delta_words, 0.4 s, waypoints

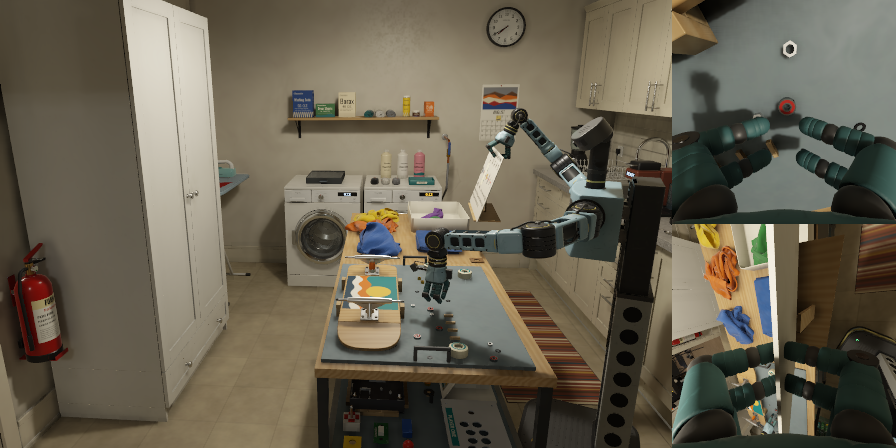R 726 327 2299, -43 90 8, 89 44 -16, 0, tips 19 -7 107, 19 6 108, -19 6 108, -19 -7 108. L 324 691 1525, 0 100 0, 47 0 88, 24, tips 19 20 109, 19 -20 109, -19 -20 109, -19 20 109. Base. Camera 738, 0 26 96, 100 1 0

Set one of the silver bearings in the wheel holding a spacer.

R up 1 tipaway 0t500510490i500488492m500487491r500517481 L right 3 down 12 away 2 tipaway 0 close 6t500497498i500505498m500505498r500495498 B500500500
